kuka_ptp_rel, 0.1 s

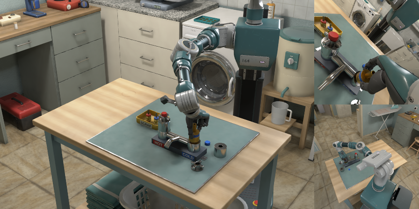R joints 96 19 -118 40 133 -110 -149, 591 -177 113, 0 1 -100, -97 23 0, 34, tips 14 21 124, 24 69 126, 7 71 125, -10 43 56, -22 41 51. Torso joints 674. Base. Camera 2014 59 1001, -85 -23 -47, -26 97 -1

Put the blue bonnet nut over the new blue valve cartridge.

PTP_REL {A1 0.64, A2 2.23, A3 -0.66, A4 2.30, A5 3.42, A6 3.86, A7 6.96}
GRIP(19.6)
